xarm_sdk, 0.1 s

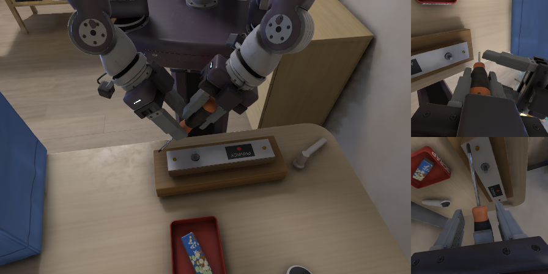R 347 -2 220, 6 59 -81, -100 -1 -8, 56. L 345 30 239, 7 -58 -81, -4 -81 58, 30. Base. Camera 694 69 621, -62 -4 -79, -9 100 2
right.set_servo_cartesian([347.5, -1.8, 220.0, -174.1, 36.0, -86.1])
right.set_gripper_position(503)
left.set_servo_cartesian([344.9, 29.7, 239.0, 144.2, -4.9, 0.4])
left.set_gripper_position(268)
base.move(0.0, 0.0, 0.0)

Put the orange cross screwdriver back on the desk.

right.set_servo_cartesian([347.9, 3.7, 212.0, -173.9, 36.0, -86.2])
left.set_servo_cartesian([344.7, 29.6, 239.1, 144.1, -4.9, 0.4])
left.set_gripper_position(188)
base.move(0.0, -0.1, 0.0)
